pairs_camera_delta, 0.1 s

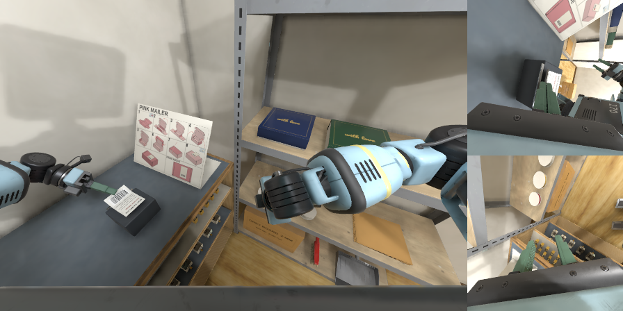R 103 141 482, 2 33 94, 15 93 -33, 40. L -434 130 557, 80 45 39, 57 -38 -73, 0. Base. Head 0 41. Camera 583, 0 -75 -66

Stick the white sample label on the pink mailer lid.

R: position x=+0 y=+0 z=+0 rotation rx=+0.1 ry=+0.0 rz=+0.0 | L: position x=-10 y=-21 z=-12 rotation rx=-1.5 ry=+1.5 rz=-1.7 grip=-1 | base forward=+0 left=+0 turn_left=+0.0
